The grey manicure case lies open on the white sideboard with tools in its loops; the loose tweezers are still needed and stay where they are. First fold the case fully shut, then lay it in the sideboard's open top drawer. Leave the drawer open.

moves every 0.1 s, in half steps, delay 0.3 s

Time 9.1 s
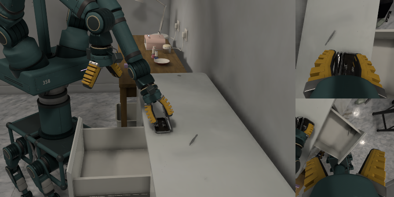C525 R466595486500600500437500423087e399508520 L515637506542580458410542489044e456534567

L471520514495502540500
L486526514496502538500
L497526515497500534500
L501522510498500525500
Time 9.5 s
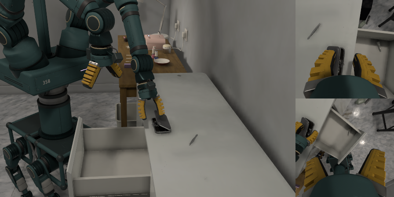C525 R466595486500600500437500423087e399508520 L506637509518587455402514488044e472531580

L499516504497500515500
L502514501
L500512500
hold
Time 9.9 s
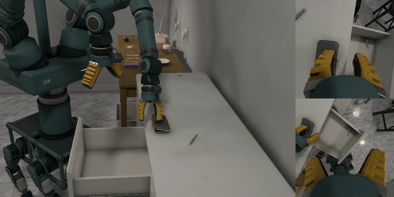C525 R466595486500600500437500423087e399508520 L504642511498588453401491488044e486539591

L499504502502500501500
L503486509503500499500
L511470519507500497532
L528472545513502492500
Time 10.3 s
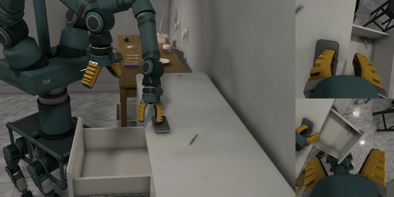C525 R466595486500600500437500423087e399508520 L504643511495587452401488488043e488541592

L540488566521502487500
L536498558518500488500
L523500537512500493500
L514500522508500496500
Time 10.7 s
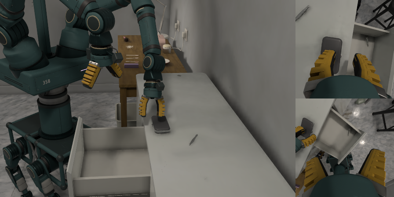C525 R466595486500600500437500423087e399508520 L507639517498590457401492489044e486535593

R500500500 L506502509
L501502503
hold
hold
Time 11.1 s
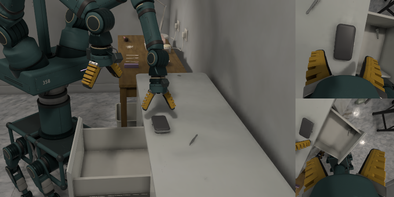C525 R466595486500600500437500423087e399508520 L513639526504594465401500488077e484531594

hold
L502512487
L505524475
L504534476
L503538485
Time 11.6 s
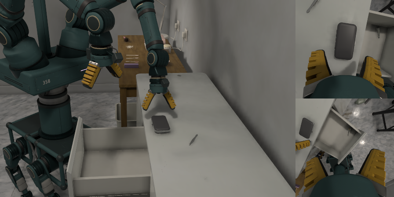C525 R466595486500600500437500423087e399508520 L514639526504594466401500488077e484531594

L502536494
L501528498
L500518500
hold
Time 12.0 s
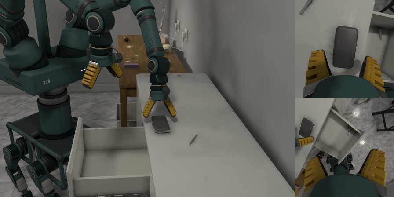C525 R466595486500600500437500423087e399508520 L514646522504594466401500488077e485538589

hold
L497500501500500500470
hold
L500500500
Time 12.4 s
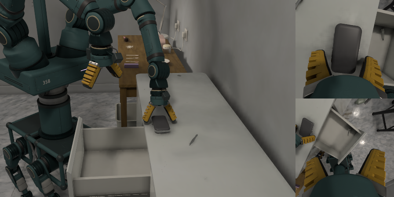C525 R466595486500600500437500423087e399508520 L514650522504594466401500488077e486541588

hold
hold
L500500500
L500496500
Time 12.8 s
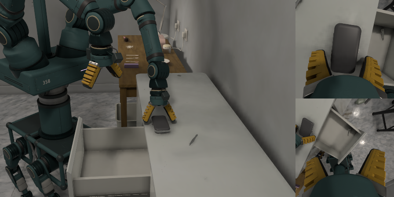C525 R466595486500600500437500423087e399508520 L514650522504594466401500488072e485541588

L500480500
L500464500
L500460500
L500468500
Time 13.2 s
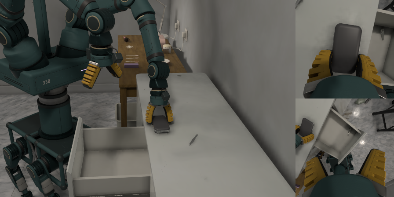C525 R466595486500600500437500423087e399508520 L514650522504594466401500488056e485541588

L500480500
L500490500
hold
hold
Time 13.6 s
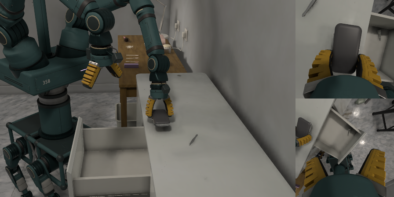C525 R466595486500600500437500423087e399508520 L514642522504594466401500488056e484536590

hold
L479498495
L453496490
L426494484
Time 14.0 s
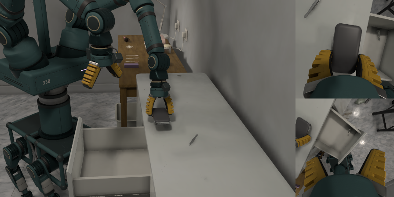C525 R466595486500600500437500423087e399508520 L514641522504594466401500488056e484535590

L410494480500502500500
L402494480
L399494478500502500500
L399498478
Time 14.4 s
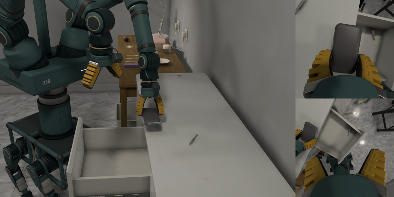C525 R466595486500600500437500423087e399508520 L502640519504594466401500489056e479531587

L404510481502502501500
L421542485502502501500
L443572488500502500500
L471592493
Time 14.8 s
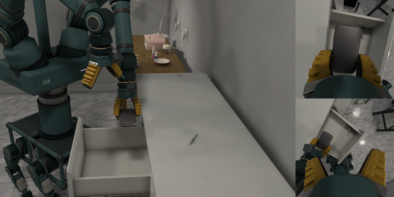C525 R466595486500600500437500423087e399508520 L480640515504594466401500490056e466525579

L492600497
L500600500
L501604503
L500604500
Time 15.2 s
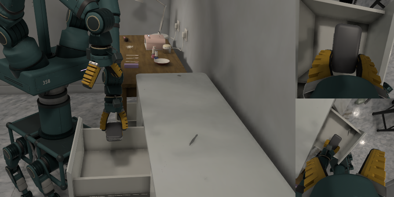C525 R466595485500600500437500423087e399508520 L470656512503594467400500491056e460534569

L500604500
L500600500
L501592503
L501574503
